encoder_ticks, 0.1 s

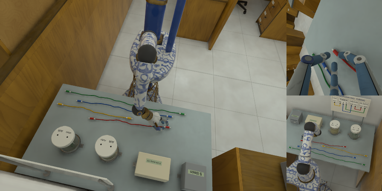R joints -6 56 -2 102 71 52 28, 500 210 52, -6 72 -69, 7 -69 -72, 25, tips 0 -20 146, 18 10 146, -18 10 146. Torso joints 572. Base. Camera 951 82 1102, -52 -4 -85, -19 98 7
1985,2683,2021,3207,2856,2640,2362,25,0,-20,146,18,10,146,-18,10,146,572,0,0,2048

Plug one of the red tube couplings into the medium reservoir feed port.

1977,2709,2040,3207,2886,2611,2338,25,0,-21,147,18,10,147,-18,10,147,572,0,0,2048
